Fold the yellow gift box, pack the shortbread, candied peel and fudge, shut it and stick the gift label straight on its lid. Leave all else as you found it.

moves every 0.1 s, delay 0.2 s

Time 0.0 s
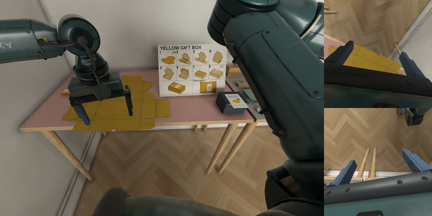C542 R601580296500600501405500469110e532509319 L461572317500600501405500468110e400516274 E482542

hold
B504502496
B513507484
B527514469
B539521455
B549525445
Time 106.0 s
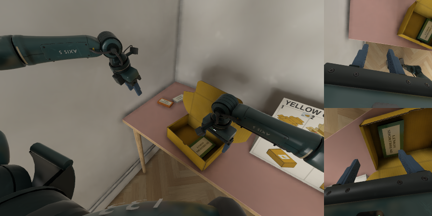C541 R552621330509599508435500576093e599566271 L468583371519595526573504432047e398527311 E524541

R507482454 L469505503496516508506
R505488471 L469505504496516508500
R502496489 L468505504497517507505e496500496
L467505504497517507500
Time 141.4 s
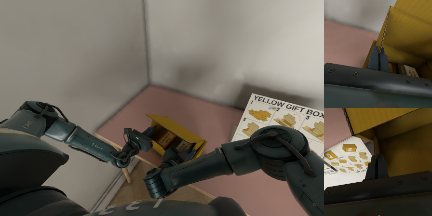C541 R530624322563536568429491570008e558562286 L490627361558503582581491443002e408570315 E524541

hold
R498499498
R489493485500501502500e487489503
R483486472500503504507e475473506
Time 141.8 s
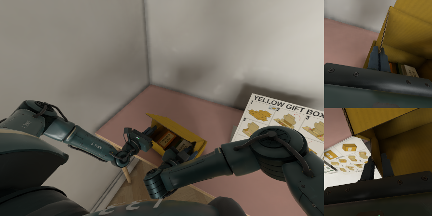C541 R530624322563536569429491570018e558562286 L490627361558504581581491443002e408569315 E524541

R497483466499507507500e484467506
R518485467498511510508e508471504
R527486471498513513500e525477502
R525484475498513514506e530480500 L501500500
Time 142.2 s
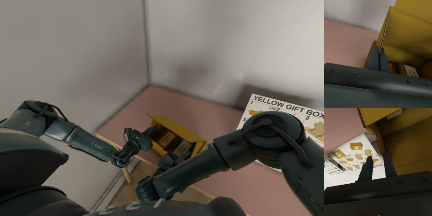C541 R528618311565541564435487575030e552554288 L490628361558504581581491442002e409570315 E524541

R517481483498514514500e526475500
R510478490498514514507e518467498
R503475495498514514500e514462497
R500474497498514514506e511459494
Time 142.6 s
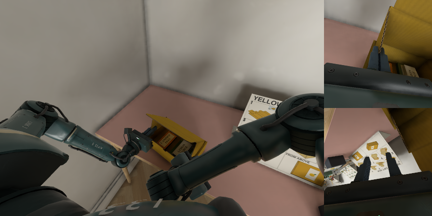C541 R537611302567555550453479586042e563544288 L490628361558504581581491442002e408570315 E524541

R498474498498514514500e510460492
R497474499498513514506e510463490
R497475501498513514500e510463488
R496478504498513514506e512471488
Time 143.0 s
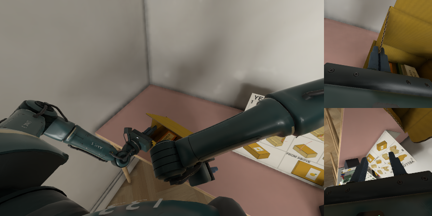C541 R537600301562570535476475594055e568527286 L490627361558504581581491442002e408570315 E524541

R494482510498514513500
R492487517498514513507
R490493525498513514500
R488497531498513514506
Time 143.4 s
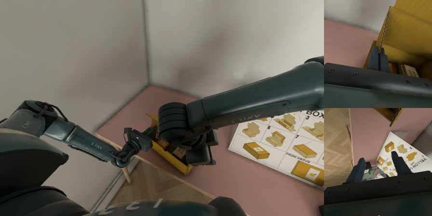C541 R534591304553582521500475597067e573515282 L490627361558504581581491442002e408569315 E524541

R486500535499513513500
R485502537499513513506
R485502538499513514500
R485502538499513514506
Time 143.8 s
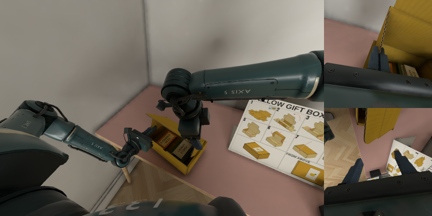C541 R528590317539592509524481595080e575520283 L490627361558504581581491442002e408569315 E524541

R485503536499512513500
R486505532499512513507
R489509526499513514500
R493513520499513514506
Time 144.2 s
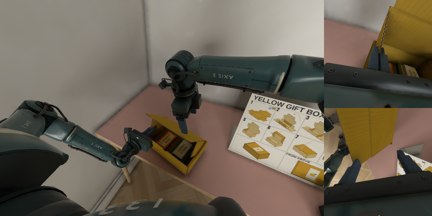C541 R521591332521598500544490589092e570527286 L490627361558504581581491442002e408569315 E524541

R495516515499513514500
R495518511498512513503
R492521499497508510500
R487524488495503507500
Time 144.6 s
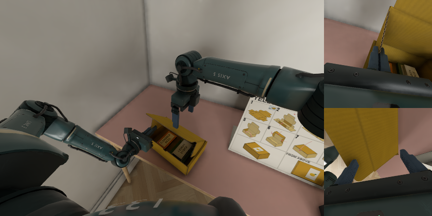C541 R518597340500600495561504579104e568534287 L490627361558504581581491442002e408569315 E524541

R488529486494500505500
R491534490493499505504
R497537496493499506500
R501536499493500506491
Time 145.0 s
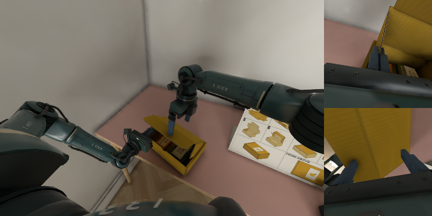C541 R514607337489599487564517575107e569542288 L490628360558503581581491442002e409570315 E524541

R503526502499500500500
R504516504506499494485
R504510504509499491500
R506508505509500491490
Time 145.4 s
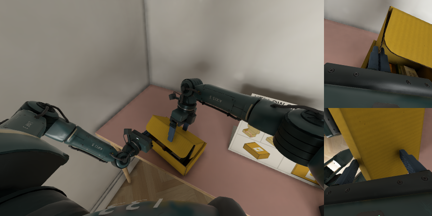C541 R514617337483597481563525573094e566551287 L490628360558503581581491442002e409570315 E524541

R506506505507500493500
R505504504506500495495
R505503503504500496500
R504503503503500497497 L500499499501500499514
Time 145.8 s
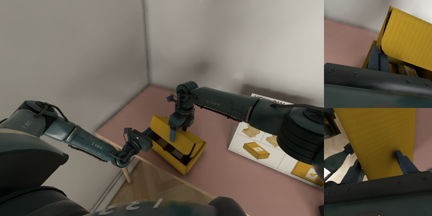C541 R515620339492599492565511576076e567550287 L490628361558504581581491442002e408570315 E524541

R504503503502500497500
L498499497
R502504502502500498500 L491498485
R502505502503500497500 L481498473
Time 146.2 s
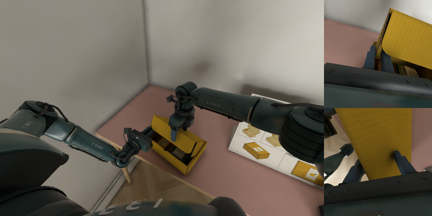C541 R516620339495600495565507576074e568549288 L490627361558503582581491443016e408570315 E524541

R501506501505500496500 L472497470
R502508501506501494500 L467495473
R502512500508501493500 L464493478
R499513499509501492500 L465493483
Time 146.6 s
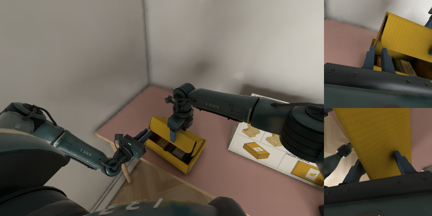C541 R515621339498600499564502577073e568548288 L482626351558503582581491443016e403568311 E524541

R499513499509501491500 L478495491
R499512500509500491500 L492499498e492498492
R500511501508500492500 L499501501e497500497
R501510501507500494500
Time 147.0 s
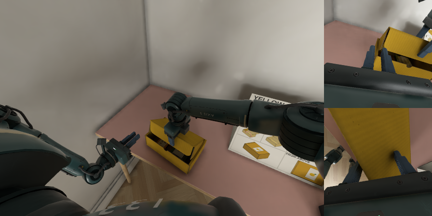C541 R515626338510599512564485575073e566547288 L470624345558503581581491442016e393563304 E524541

R500509500506500495500
R501508500505500496500
R501506500503500497500
hold
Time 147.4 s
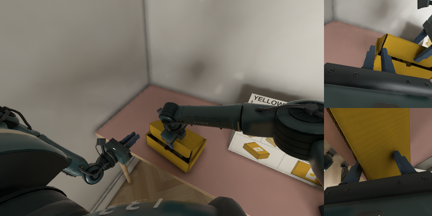C541 R514630338518596522562472573073e563547288 L470624345558503581581491442016e392563303 E524541

hold
R502501501
hold
hold
L501500501
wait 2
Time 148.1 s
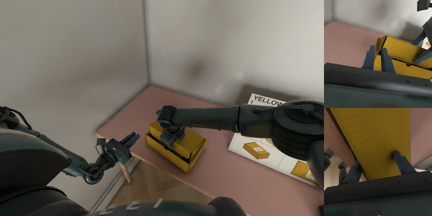C541 R514630338520595524562469572073e562547288 L470624345558503581581491442016e392563303 E524541

hold
R502503502500497500500
R502505502499495500517
R498505497496496503500 L500501501
R493504491492499507530
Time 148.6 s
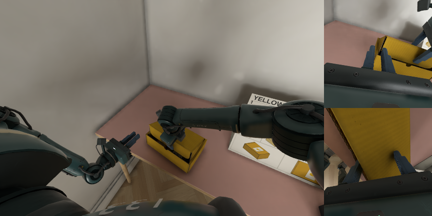C541 R514631338519595524560469574073e562547289 L470624345558503581581491442016e392563304 E524541

R490503488490500509500
R489506487488500509514
R491510488488500509500 L500500500
R492513489489500509500
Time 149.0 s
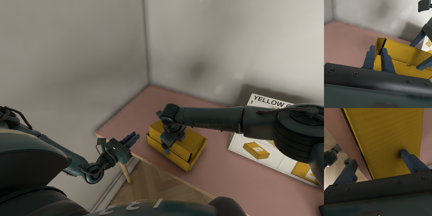C541 R512632335511598515561482577109e564549288 L470624345558503581581491442016e392563304 E524541

R495515492492500506500
R496514494495499504500
R498510496497499502500
R499502498
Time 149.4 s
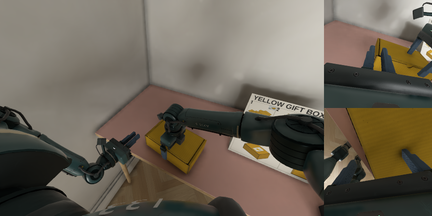C541 R509636332501600502562497579109e564554287 L470624345558503581581491442016e392563303 E524541

R498484498498500501500
R498465498
R500469499
R500487499
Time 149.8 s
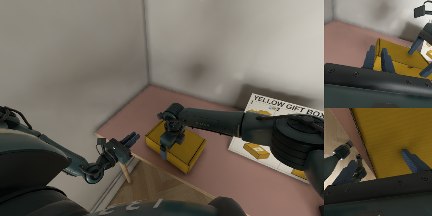C541 R509632331500600501561499579108e565554287 L470624345558503581581491442016e392563303 E524541

hold
R500500501
R502500499500501501496
R514500490503506505500
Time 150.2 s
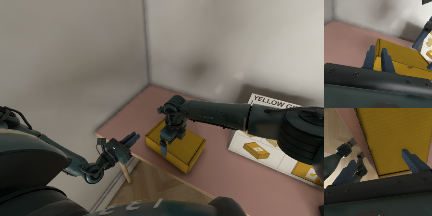C541 R509627331500600500561500579108e567550287 L470624345558503581581491442016e392563303 E524541

R528500481505511509496
R536500476506513511500
R535500475506514512496e560493474
R534500474506514512500e555496470
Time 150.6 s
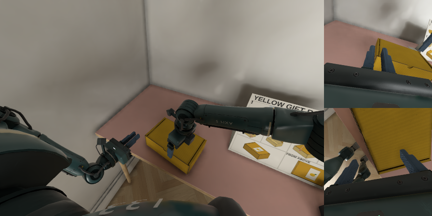C541 R516627326492600505569502572100e578549285 L470624345558503581581491442016e392563303 E524541

R535500474506514511496
R536500475506514511500
R536500475506513512496
R535499475506513511500
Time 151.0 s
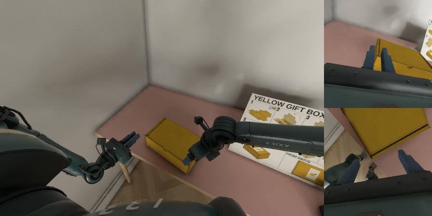C541 R532626315478596518582509556092e602547273 L470624345558503581581491442016e392563303 E524541

R536499475506514511496
R536499476506514511500
R536500475506513511496e527504438
R534500475506513511500
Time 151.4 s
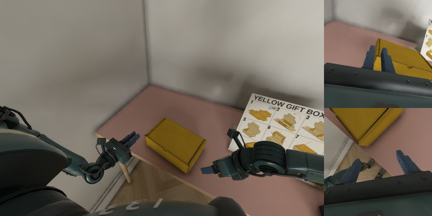C541 R547625306467589532590519540084e621550251 L470624345558503581581491442016e392563303 E524541

R533499476506514511496
R532499476506514511500
R530499477506513511495
R529499478506513511500
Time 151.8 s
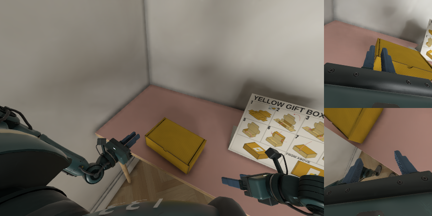C541 R561625296461579547592531523076e631552224 L470624345558503581581491442016e392563303 E524541

R528499478506514512496
R526499478506514511500
R523499479506513510500
R514499487504508507500
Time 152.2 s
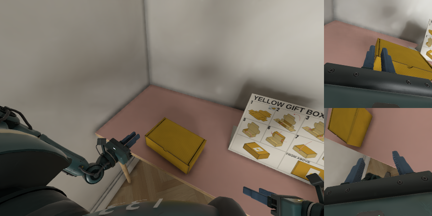C541 R573624287459568561589546508067e632551200 L470624345558503581581491442016e392563303 E524541

R506500496
hold
Re498503498
hold
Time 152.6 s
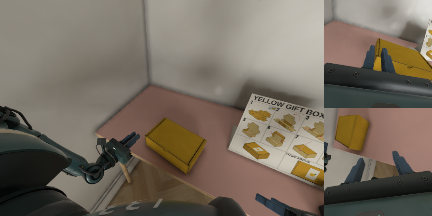C541 R579624283460562568585553502067e630548190 L470624345558503581581491442016e392563303 E524541

Re498504496
hold
hold
R500500500e498503497 Le500500499
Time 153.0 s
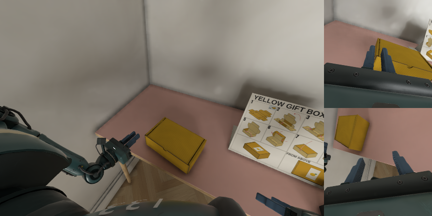C541 R579623283461562568585552502067e629549189 L470623345558503581581491442016e392562303 E524541

Re498504496
hold
Re498504497
hold
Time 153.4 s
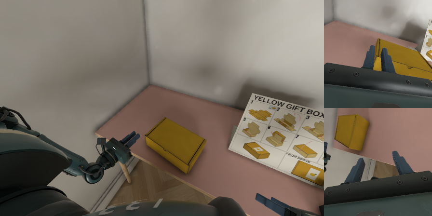C541 R579624283460562568585553502067e629550188 L470624345558503581581491442016e392563303 E524541

Re498504497
hold
R499501499499500500500e497507495
Re497507495
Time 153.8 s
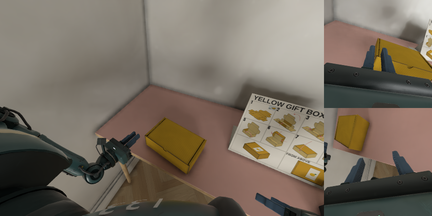C541 R579624283461562568585553502067e628552187 L470624345558503581581491442016e392563303 E524541

Re497507495
Re497507495
Re495510494
Re494511494
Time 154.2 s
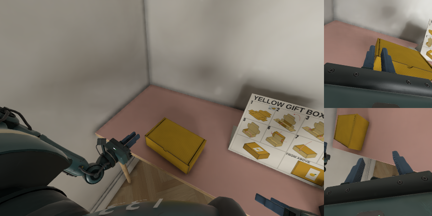C541 R579624283461562568585552501067e627554185 L470624345558503581581491442016e392563303 E524541

Re494511493
Re492515492
R499500501e490519490
Re487523488
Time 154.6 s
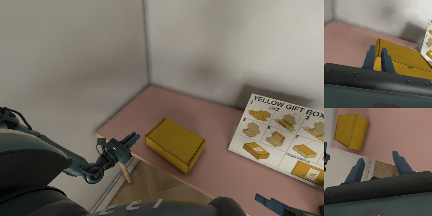C541 R579624283461562568585552501067e625559182 L470624345558503581581491442016e392563303 E524541

Re484526487
Re480529486
R502501498500501501496e476530484
R511500490502506505500e476515476
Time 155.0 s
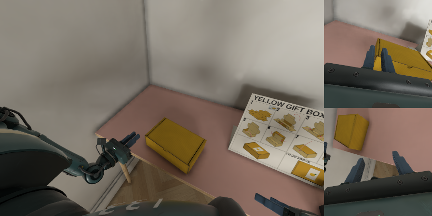C541 R579624283461562568585552501067e620567177 L470624345558503581581491442016e392563303 E524541

R520499482505511509494e478498469
R524499479506513511500e474495466
R525498479507514511496
R526498479507515511500
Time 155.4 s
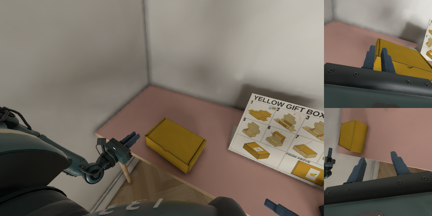C541 R584623278463556574580560495060e611574167 L470624345558503581581491442016e392563303 E524541

R526499478506515512496
R526499479506514512500
R526499479506514511496
R526499479506514511500
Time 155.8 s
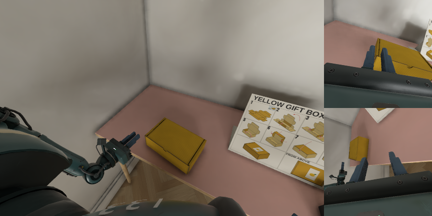C541 R596623269472543586567573485052e594578154 L470624345558503581581491442016e392563303 E524541

R526498479506514511495
R527499479507514511500
R527499479507514511496
R527499478506514511500
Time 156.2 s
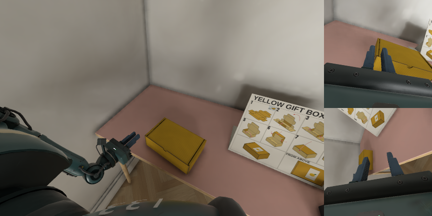C541 R608622260484531594550584480043e578583149 L470624345558503581581491442016e392563303 E524541

R527499478506514512496
R527499478506514512500
R528498478506514511496
R528499477506515511500
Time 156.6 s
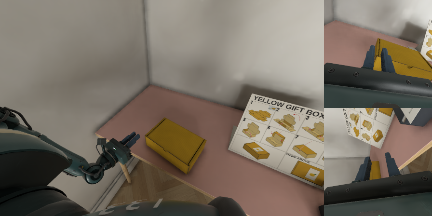C541 R619622251499521598531593480035e568587149 L470624345558503581581491442016e392563303 E524541

R528499477506515511496
R527499478506514511500
R527501478506514510500
R523510483505512509500
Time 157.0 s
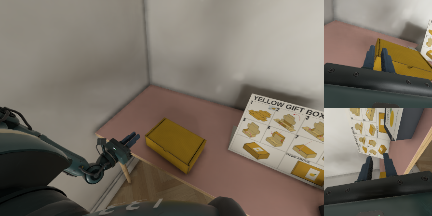C541 R631621241517514597511598484027e563589150 L470624345558503581581491442016e392563303 E524541

R518516489504509507500
R510512496
R503504499501502501497
R500500500
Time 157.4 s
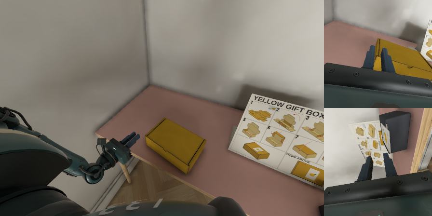C541 R640625235530510595497599490027e561592152 L470624345558503581581491442016e392563303 E524541

R500499500500500500500
hold
hold
hold
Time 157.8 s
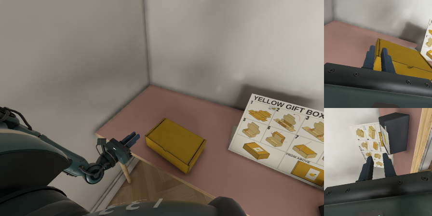C541 R641625235531510595497600491024e561593153 L470624345558503581581491442016e392563303 E524541

hold
R501502501500499500500
R506511506500494500500
R511520512500488500500
R513522516500487500500
R511519518499489500500
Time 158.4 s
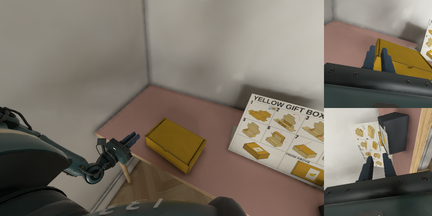C541 R642627236528510596497599490024e564594154 L470624345558503581581491442016e392563303 E524541

R508512520499494500500
R506506522
R504503520
R502502517
